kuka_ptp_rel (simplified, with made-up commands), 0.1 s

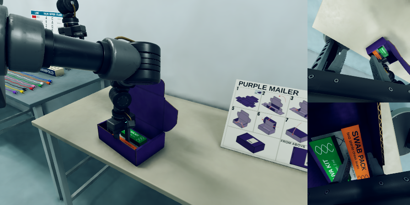R joints 76 4 -113 84 -64 -12 67, 464 -53 28, 0 0 -100, -97 -23 0, 42. L joints 120 55 -113 129 -68 20 37, 410 284 333, -2 -24 -97, 77 -62 14, 57. Torso joints 837. Base. Camera 177 -698 567, 50 74 -45, 83 -56 2

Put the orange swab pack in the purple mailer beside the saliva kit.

R: PTP_REL {A1 0.44, A2 0.21, A3 0.31, A4 0.99, A5 -0.49, A6 -0.08, A7 0.69}
R: GRIP(47.5)
L: PTP_REL {A1 -2.65, A2 -0.37, A3 0.32, A4 -2.89, A5 2.29, A6 -0.10, A7 1.65}
